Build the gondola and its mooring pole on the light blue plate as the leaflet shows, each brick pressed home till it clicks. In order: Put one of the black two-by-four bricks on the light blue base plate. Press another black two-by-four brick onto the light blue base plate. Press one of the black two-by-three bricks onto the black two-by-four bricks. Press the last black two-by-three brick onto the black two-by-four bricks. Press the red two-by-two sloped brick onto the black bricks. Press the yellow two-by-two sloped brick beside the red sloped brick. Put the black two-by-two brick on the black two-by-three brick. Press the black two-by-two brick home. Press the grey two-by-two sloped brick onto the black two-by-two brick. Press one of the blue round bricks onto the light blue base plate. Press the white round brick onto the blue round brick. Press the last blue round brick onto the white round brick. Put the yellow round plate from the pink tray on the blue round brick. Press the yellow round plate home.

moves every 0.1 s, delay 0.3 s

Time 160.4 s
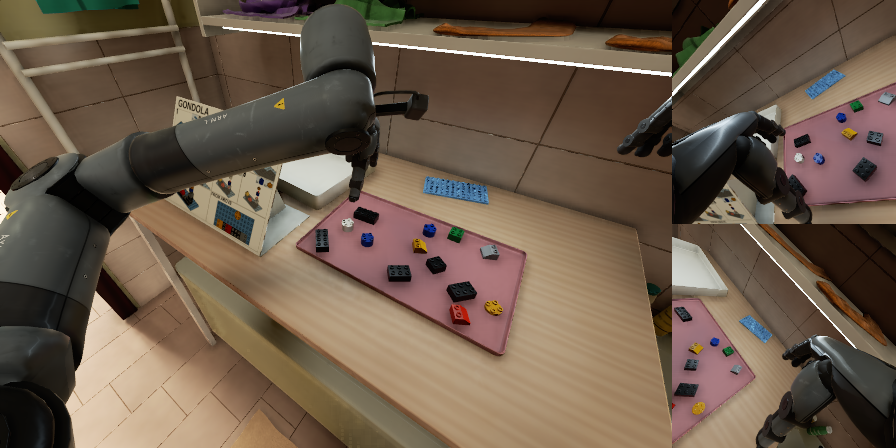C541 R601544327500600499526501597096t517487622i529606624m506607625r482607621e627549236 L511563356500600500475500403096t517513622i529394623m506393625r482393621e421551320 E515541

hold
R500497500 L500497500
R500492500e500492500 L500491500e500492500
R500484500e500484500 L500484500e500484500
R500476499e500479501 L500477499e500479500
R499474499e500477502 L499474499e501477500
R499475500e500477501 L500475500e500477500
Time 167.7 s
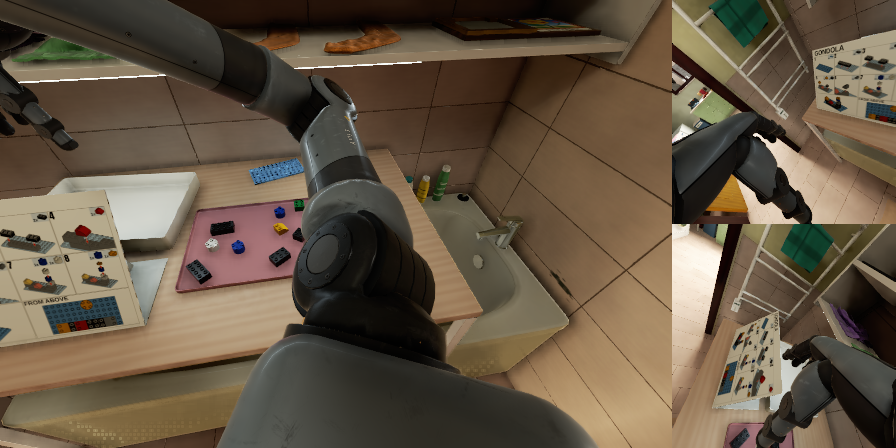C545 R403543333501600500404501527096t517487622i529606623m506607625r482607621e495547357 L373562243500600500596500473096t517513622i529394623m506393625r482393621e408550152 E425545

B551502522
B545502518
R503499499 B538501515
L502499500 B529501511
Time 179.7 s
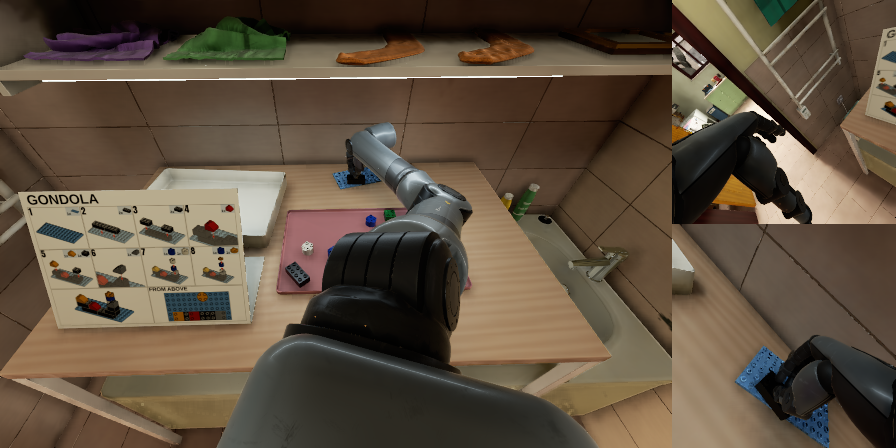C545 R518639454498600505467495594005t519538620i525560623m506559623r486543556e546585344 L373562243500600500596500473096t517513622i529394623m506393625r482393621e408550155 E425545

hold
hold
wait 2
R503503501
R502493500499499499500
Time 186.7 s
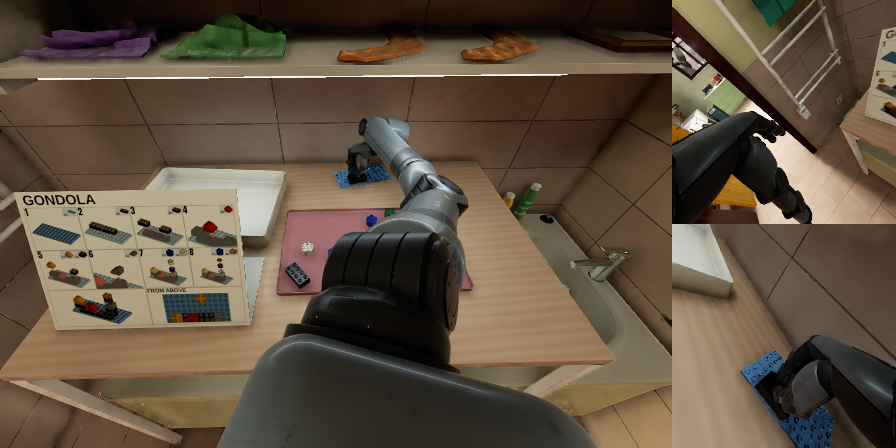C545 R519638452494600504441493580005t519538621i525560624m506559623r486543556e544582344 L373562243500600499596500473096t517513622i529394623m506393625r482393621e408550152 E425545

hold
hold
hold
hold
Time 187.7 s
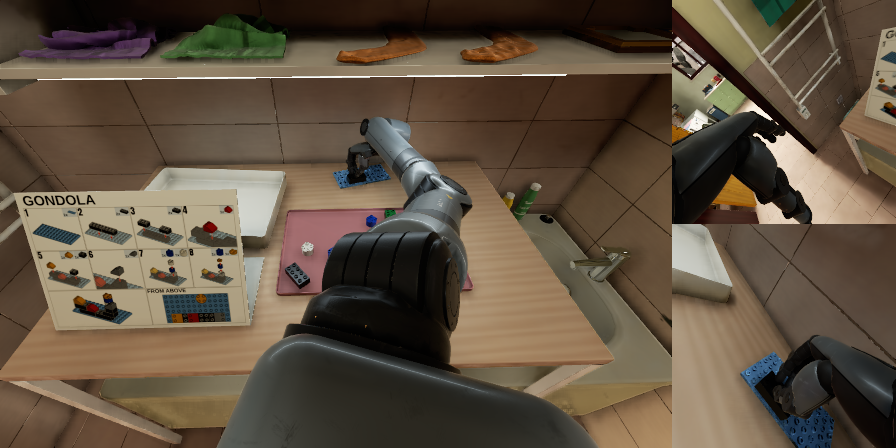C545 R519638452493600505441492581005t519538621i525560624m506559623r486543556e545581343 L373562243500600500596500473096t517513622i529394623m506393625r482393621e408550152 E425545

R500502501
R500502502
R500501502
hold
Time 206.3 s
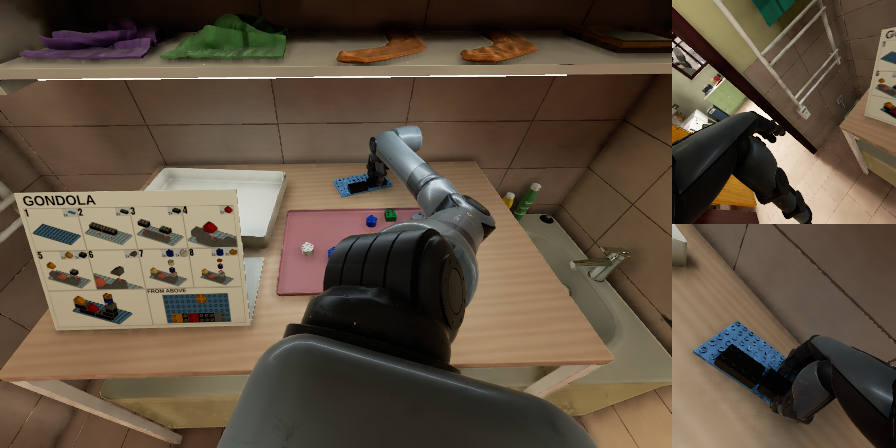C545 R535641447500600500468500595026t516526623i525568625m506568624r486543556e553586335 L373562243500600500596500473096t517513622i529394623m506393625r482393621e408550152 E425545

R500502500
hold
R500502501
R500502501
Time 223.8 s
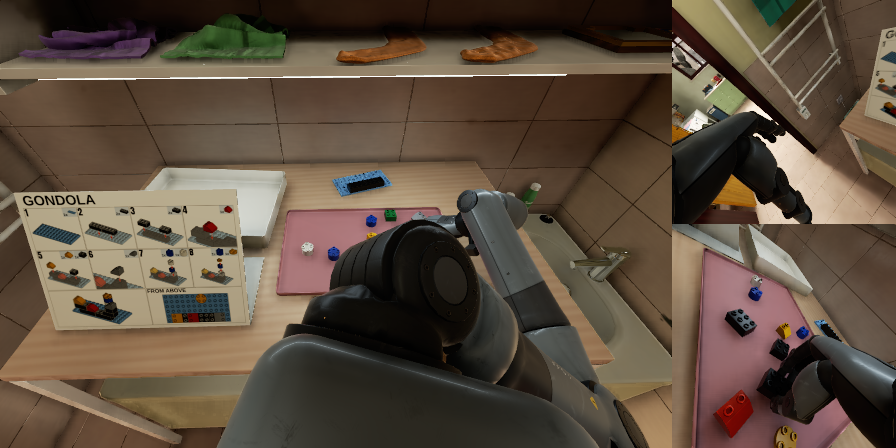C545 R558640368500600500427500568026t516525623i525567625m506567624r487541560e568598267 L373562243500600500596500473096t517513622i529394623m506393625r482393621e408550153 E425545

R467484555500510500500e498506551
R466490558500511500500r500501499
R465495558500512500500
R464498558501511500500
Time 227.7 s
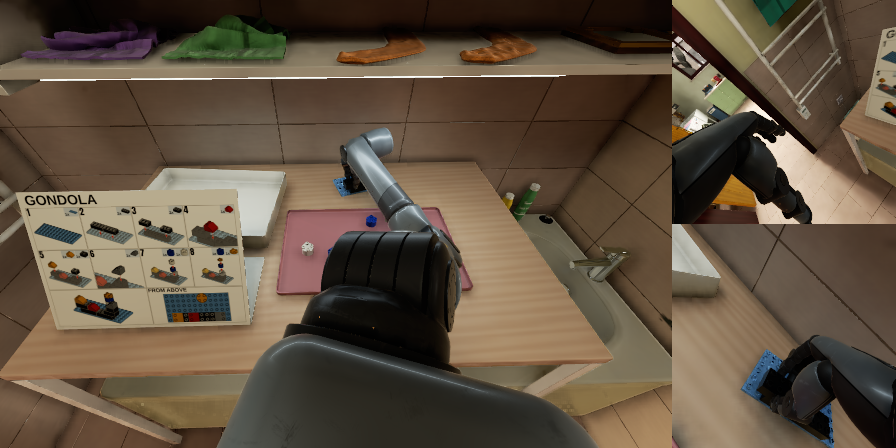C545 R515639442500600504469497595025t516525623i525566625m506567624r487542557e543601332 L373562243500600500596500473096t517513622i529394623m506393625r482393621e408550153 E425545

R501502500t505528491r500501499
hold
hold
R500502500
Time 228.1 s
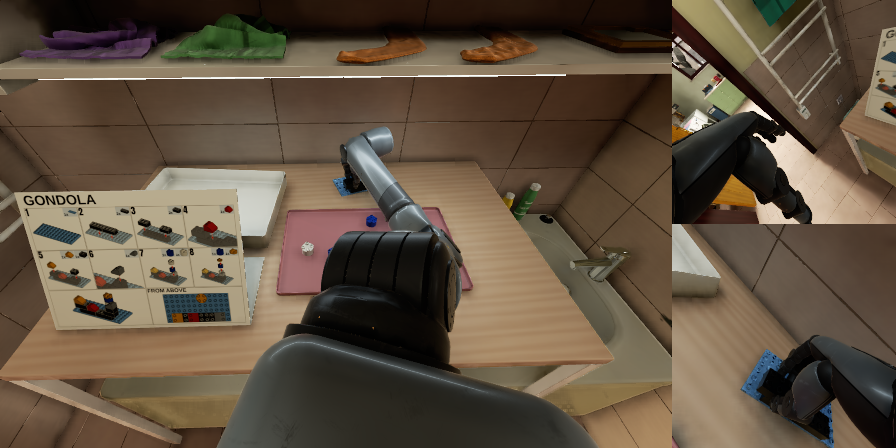C545 R515638441500600503469497595025t516525623i525567625m506567624r486543557e543601331 L373562243500600500596500473096t517513622i529394623m506393625r482393621e408550153 E425545

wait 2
Re491507499
Re474517499
Re461521499
Re455518501
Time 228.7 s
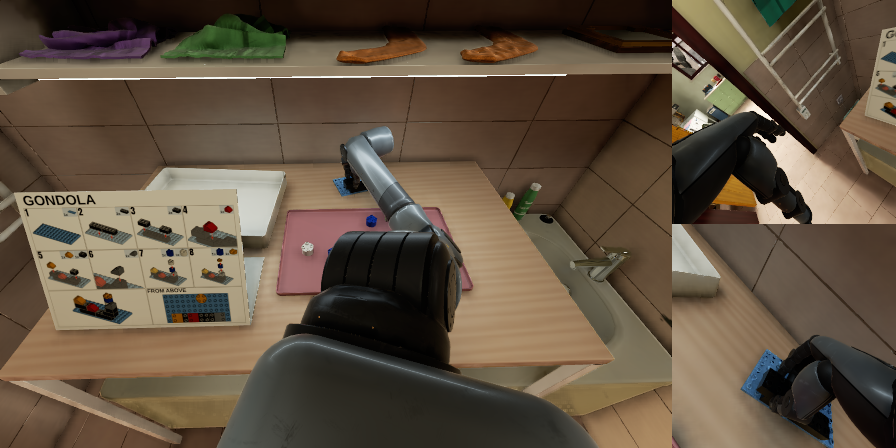C545 R515638441500600503469497595026t517525624i525567625m506567624r486543556e542602331 L373562243500600500596500473096t517513622i529394623m506393625r482393621e408550153 E425545

Re453513503
Re453508504
Re453503506
Re453497507
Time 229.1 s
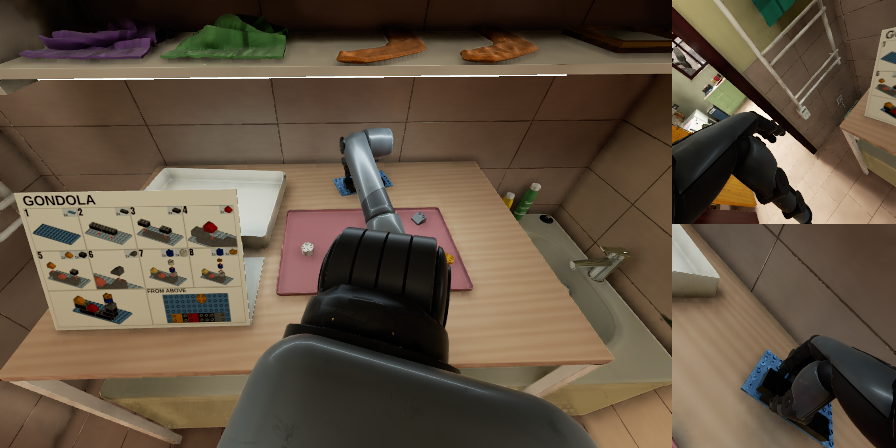C545 R515638441499600503469497595025t517525624i525567625m506567624r486543556e524609331 L373562243500600500596500473096t517513622i529394623m506393625r482393621e408550153 E425545

Re455492509
Re458487510
Re459483511
Re462478512
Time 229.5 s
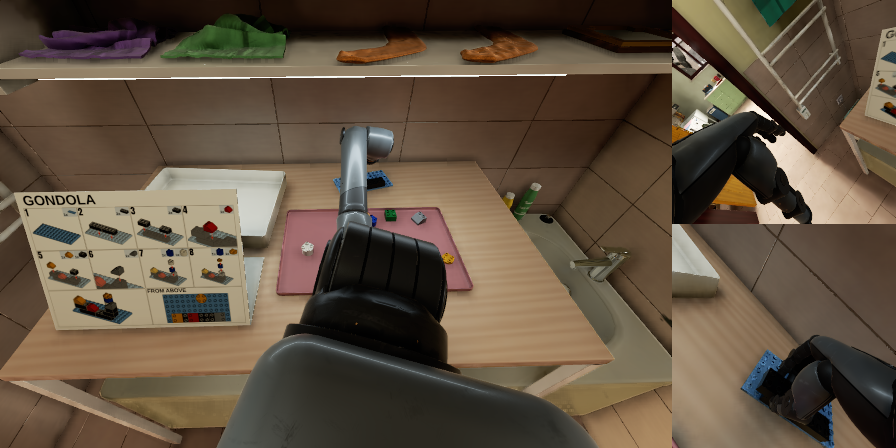C545 R515638442499600503469497595025t517525624i525567625m506567624r486543556e505608335 L373562243499600500596500473096t517513622i529394623m506393625r482393621e408550153 E425545

Re466475512
R499503500e470472513
Re474469513
Re478466513
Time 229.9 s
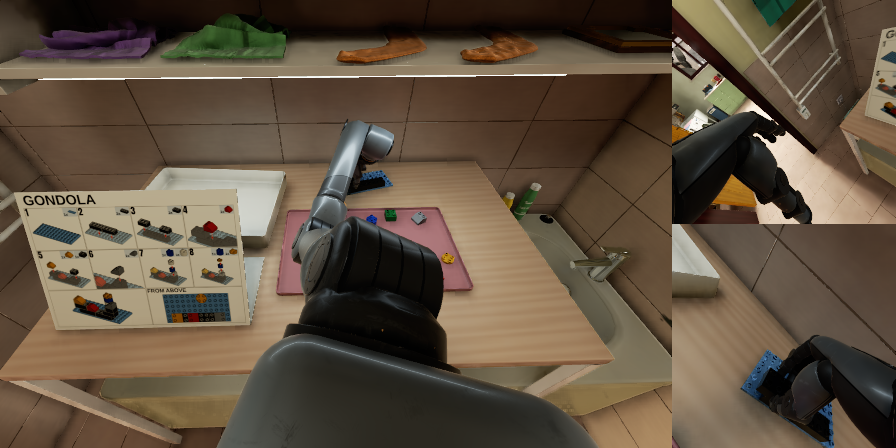C545 R516638442499600503469497595025t517525624i525567625m506567624r486543556e489599340 L373562243499600500596500473096t517513622i529394623m506393625r482393621e408550153 E425545

Re482464513
Re486463513
Rt503528490m500487495e491463513
Re496461513
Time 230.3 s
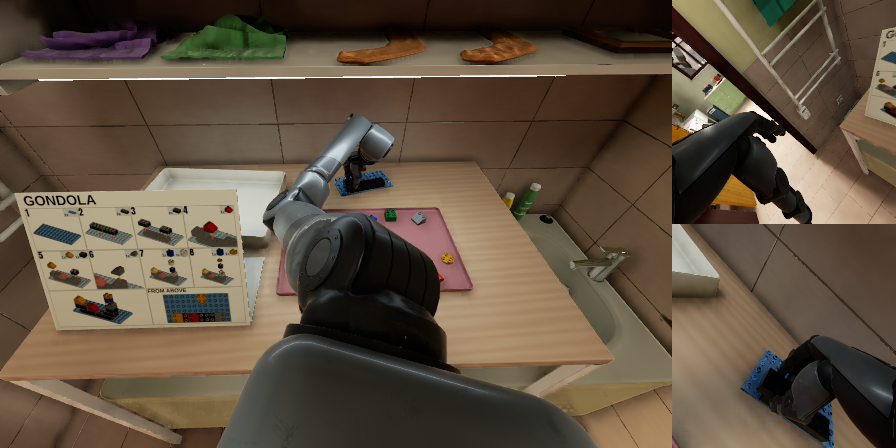C545 R515638442499600503469497595025t517525624i525567625m506567624r486543556e479585346 L373562243500600500596500473096t517513622i529394623m506393625r482393621e408550153 E425545

Re500461512
Rt502524493i499486496m500489496e504465510
R499502500t501510498i500494499m500495499
R499501500t500499500i500501500m500501500
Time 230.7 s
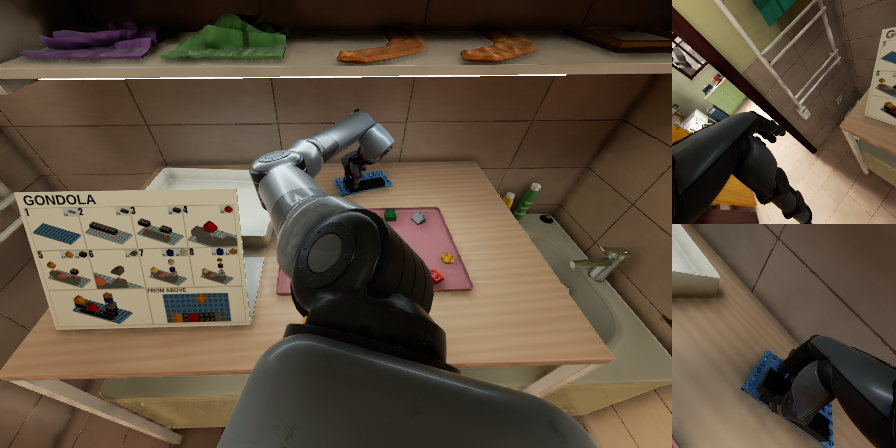C545 R516638442499600503469497595025t517525623i525567625m506567624r486543556e477568351 L373562243500600500596500473096t517513622i529394623m506393625r482393621e408550153 E425545

Ri500501500
Rt500499500i500502500m500502500
R501500500t500499500i500502500m500502500
R501497500t500496500i500505500m500505500r500500501
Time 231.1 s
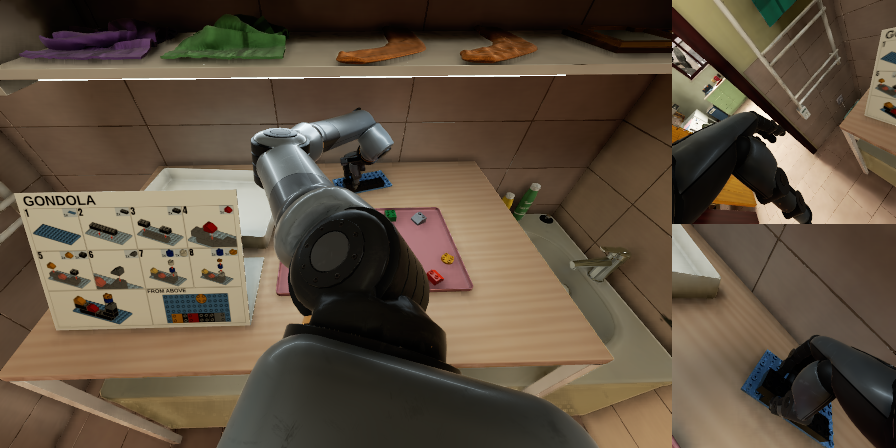C545 R515638441499600503469497595029t517522623i525568625m506568624r486543556e477564352 L373562243500600500596500473096t517513622i529394623m506393625r482393621e408550152 E425545

R502492498t500491500i501510500m500509500r500499505
R502486495t500489500i501512500m500512500r500497506
R502481485500498500500t500492500r500498507
R503480472499497500500r500499505
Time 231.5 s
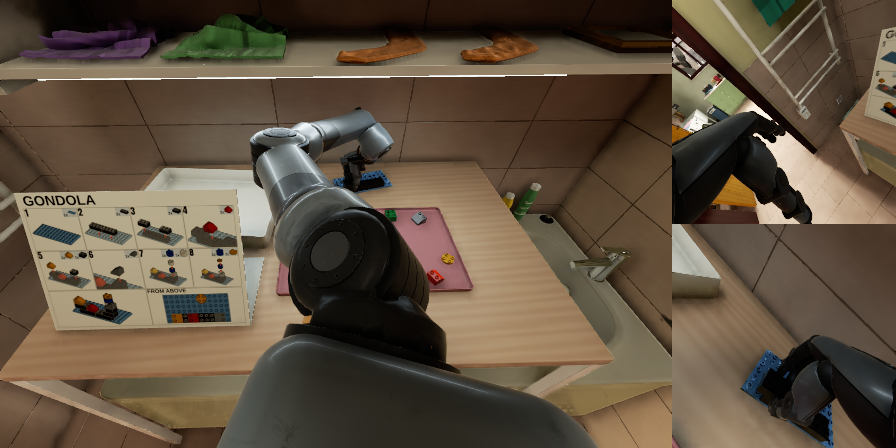C545 R515638441499600502469497595035t517520624i526572625m506572625r486543557e477564352 L373562243500600500596500473096t517513622i529394623m506393625r482393621e408550152 E425545

R505482457499495500500t500499500r500500504e479480491
R507487445499494500500e477478489
R508493437499493500500
R508497434499493500500
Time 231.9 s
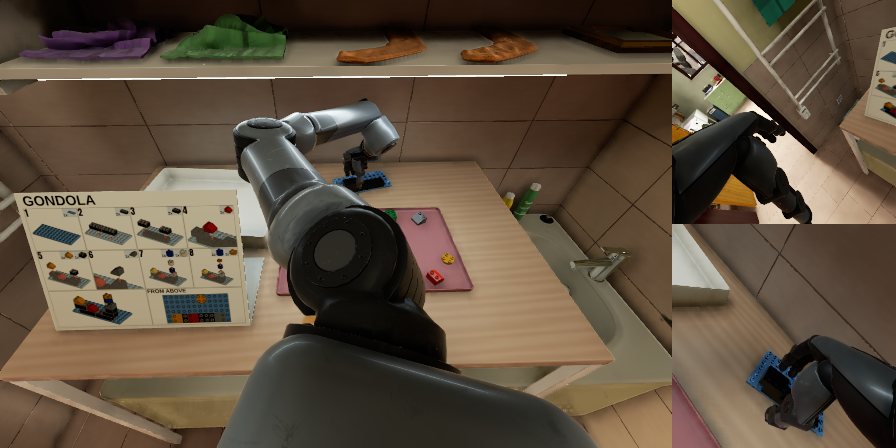C545 R517629429500600502465498594055t517511624i527582625m506582625r487541565e470556349 L373562243500600499596500473096t517513622i529394623m506393625r482393621e408550152 E425545

R508500433499493500500
R509501433498493500500e491495494
R509503432498492500500e496495497
R509506432498492500500e500500501
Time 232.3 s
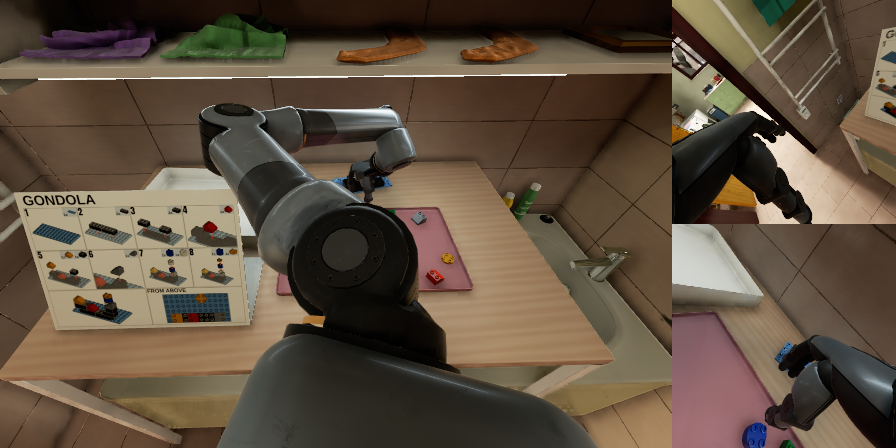C545 R520627402500600503456498590055t517511624i527582625m506582625r487541566e462551344 L373562243500600499596500473096t517513622i529394623m506393625r482393621e408550153 E425545

R508509433498493500500e505499504
R508512437498493500500e509502507
R507514446499494500500
R505514459499496500500
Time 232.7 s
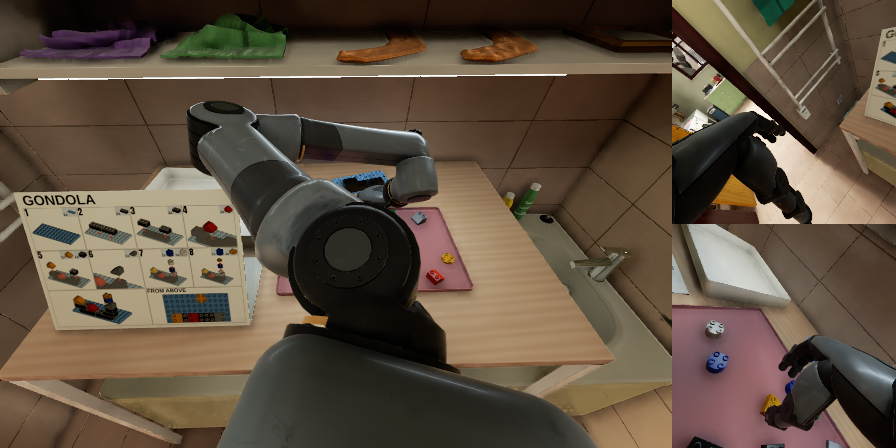C545 R523629373500600501447499585055t517511624i527582625m506582625r487541566e461550343 L373562243500600500596500473096t517513622i529394623m506393625r482393621e408550153 E425545

R503512474499497500500
R502509486
R501506494
hold
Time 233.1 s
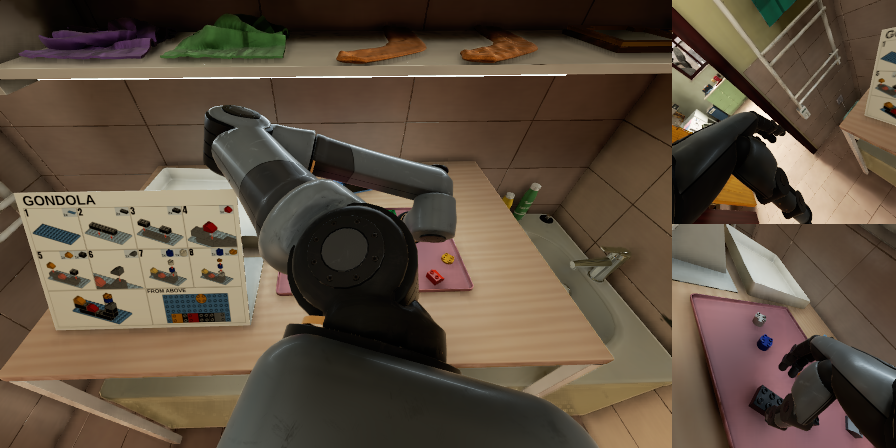C545 R525634356500600501441500581055t517511624i527582625m506582625r487541566e464552346 L373562243500600500596500473096t517513622i529394623m506393625r482393621e408550152 E425545

R500501500
hold
hold
hold
hold
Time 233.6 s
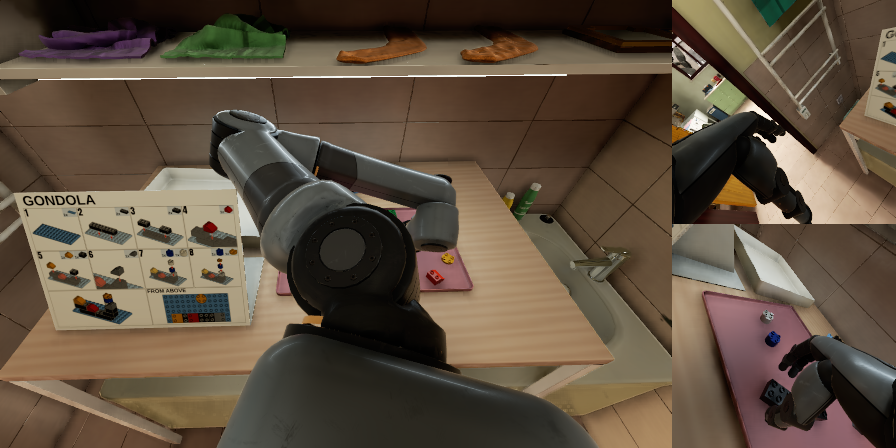C545 R525636354500600500441500580055t517511624i527582625m506582625r487541566e465554346 L373562243500600500596500473096t517513622i529394623m506393625r482393621e408550152 E425545

R501505501t500505500i500497500m500496500
R501511502t500506500i500496500m500495500
R501514502i500495500m500495500
R501514501t500504500i500495500m500495500
R501511501t500504500i499494500m500495500
R500506500t500504500i499494500m500495500
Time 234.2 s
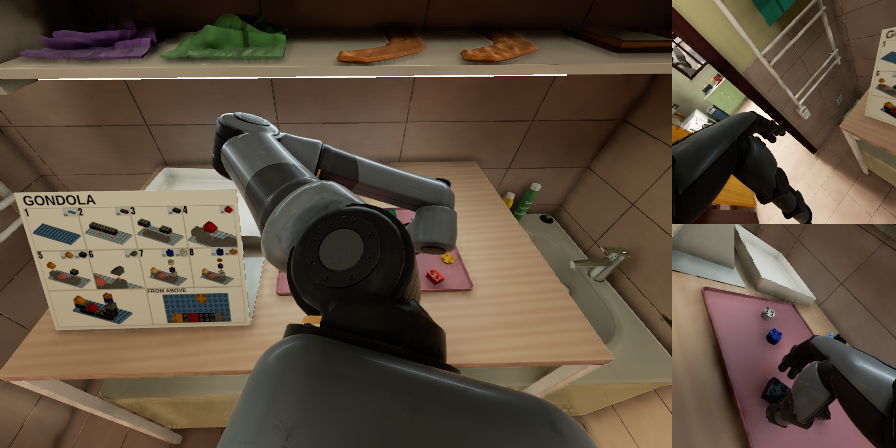C545 R525640354500600500441500581046t517516624i526579625m506578625r487541566e467556347 L373562243500600500596500473096t517513622i529394623m506393625r482393621e408550152 E425545

R500502499t500504500i499493500m500495500
R500501499t500504500i499493500m500495500
Rt500504500i499493499m500495500
Rt500504500i499493499m500495500
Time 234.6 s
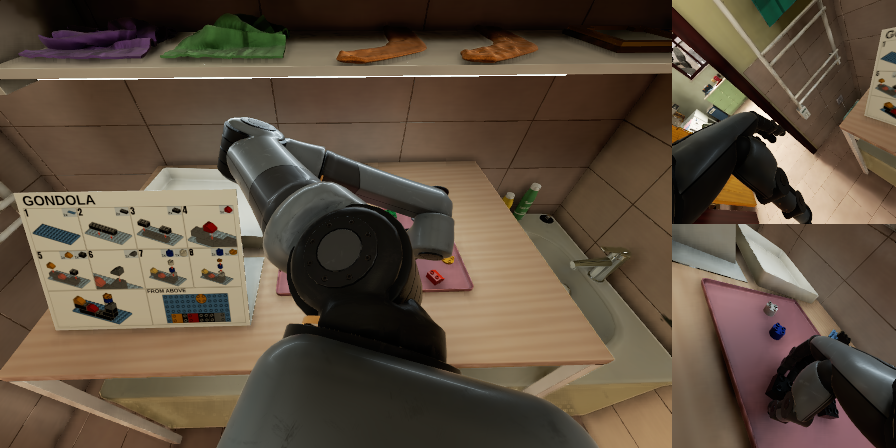C545 R526643355500600500441500580035t517520624i526571625m506572625r487541566e468558348 L373562243500600500596500473096t517513622i529394623m506393625r482393621e408550152 E425545

Rt500501500i500498500m500499500
Rt501511497i500494498m500496498r500500499
R500499501t502522494i499489497m500491496r500500497
R499496502t503530491i499485495m500487495
R496491508500501501500t503528491r500500497e496489499
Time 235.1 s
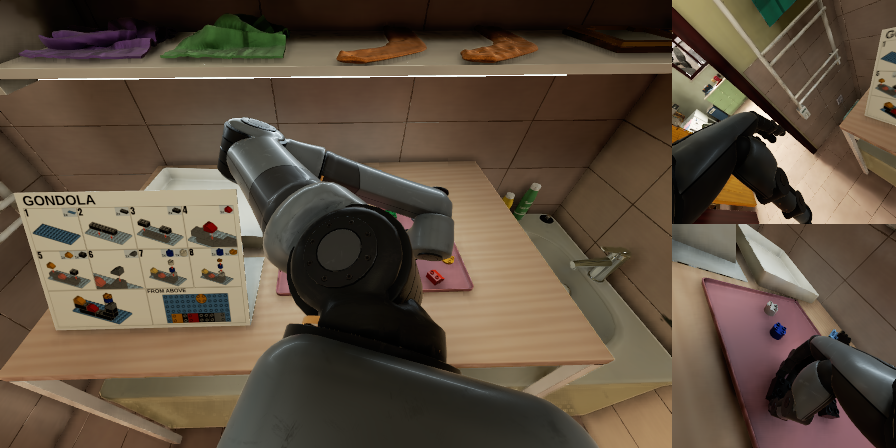C545 R526643355500600500441500580029t517521624i525566625m506568625r487541566e468558348 L373562243500600500596500473096t517513622i529394623m506393625r482393621e408550152 E425545

R493486516500502501500t503528491i499484495m500487495r500500497
R489481530500503500500
R484479544500503500500r500500497
R483482555500504500500
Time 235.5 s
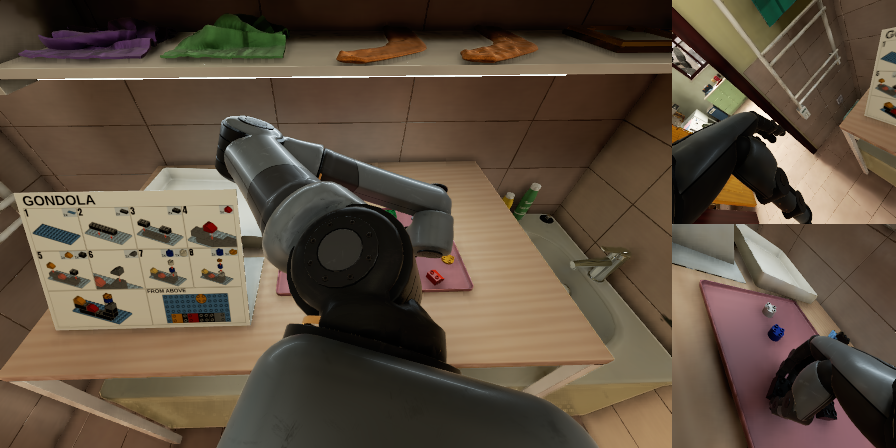C545 R525641357500600500442500581026t517524623i525566625m506567624r487541563e466554347 L373562243500600500596500473096t517513622i529394623m506393625r482393621e408550152 E425545

R485487562500506500500r500501497
R490492565500506500500e499495499
R496497565501506500500e509500507
R502499564501506500500r500501499e515504511
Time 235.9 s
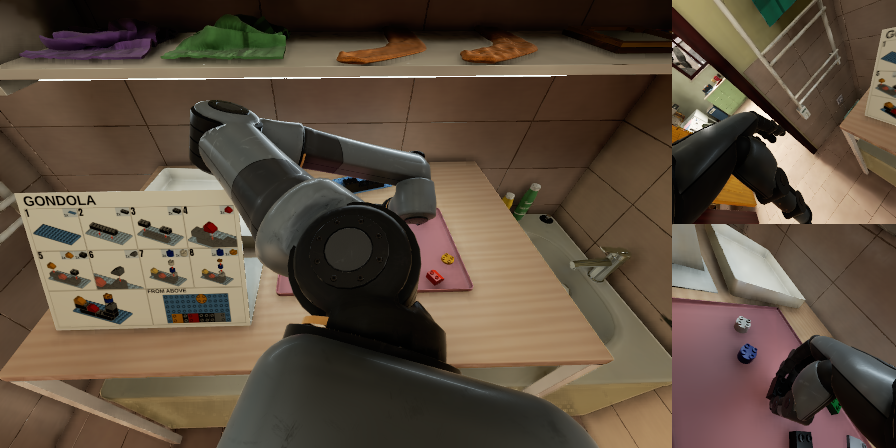C545 R519633377500600499446500584026t516524623i525566625m506567624r487541559e460549342 L373562243500600500596500473096t517513622i529394623m506393625r482393621e408550153 E425545

R507500563501506499500
R513500562501506499500
R519500561501506500500
R525501560501506500500e542517520
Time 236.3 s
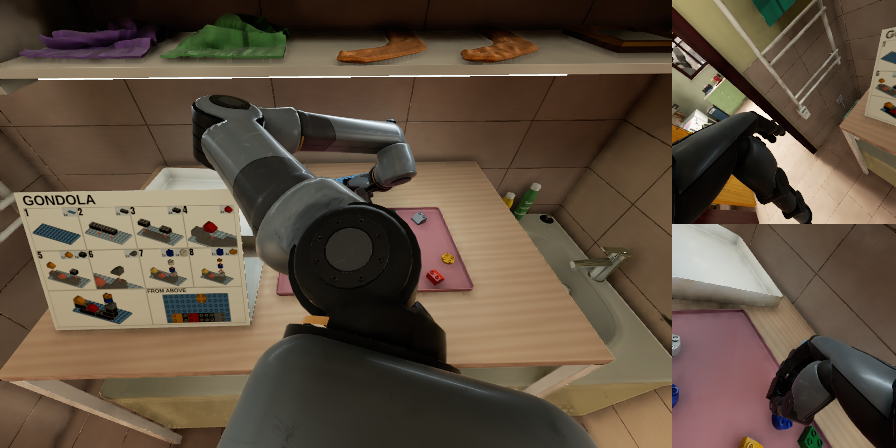C545 R517631405499600499454501589026t516524623i525566625m506567624r487542557e465549346 L373561243500600500596500473096t517513622i529394623m506393625r482393621e408549153 E425545

R530501558501506500500e549516519
R532500553502505500500e553521516
R531499545502504500500e550529509
R524501531502503500500e541525504
